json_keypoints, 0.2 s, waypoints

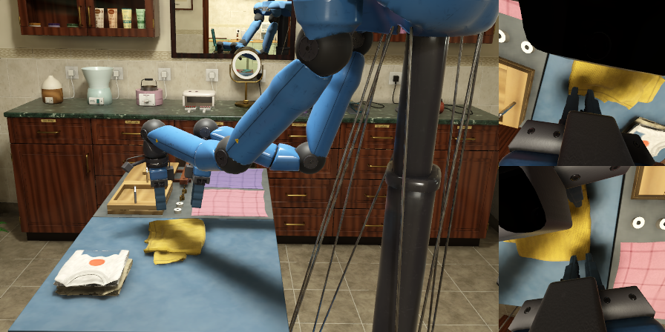R 494 -68 83, 9 15 -98, 52 -85 -8, 16. L 584 -10 85, -5 -1 -100, -52 85 2, 16. Base. Camera -102 1226 644, 30 -91 -30, -95 -32 2
{"right": {"points": [483.6, -85.5, 200.7, 485.2, -52.5, 84.0, 503.7, -82.9, 81.1]}, "left": {"points": [590.5, -9.2, 204.5, 574.8, 5.1, 85.0, 593.6, -25.6, 84.3]}, "base": [0.0, 0.0, 0.000]}

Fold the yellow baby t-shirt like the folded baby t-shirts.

{"right": {"points": [500.7, -78.2, 211.3, 493.4, -48.6, 93.3, 523.9, -77.1, 91.7]}, "left": {"points": [587.9, 26.4, 209.5, 569.4, 35.0, 89.6, 598.7, 7.7, 89.8]}}
